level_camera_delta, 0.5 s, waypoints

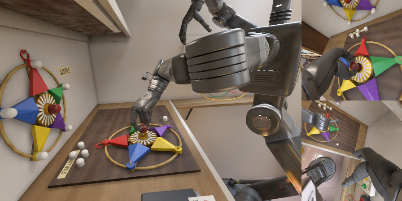R 215 -61 741, 40 91 -7, -89 40 23, 96, tips 15 -12 123, 21 106 124, 4 106 125, -13 107 122, -28 104 102. L -42 266 505, 0 100 0, 77 0 64, 23, tips 15 -27 124, 24 -65 125, 7 -65 125, -10 -43 56, -22 -42 51. Base. Camera 1211, -1 31 95, 100 4 0

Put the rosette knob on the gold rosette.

R499500500500500500500 L499508500500500500485t501486496i499506498m500507497r501501500l501501501 B500500500
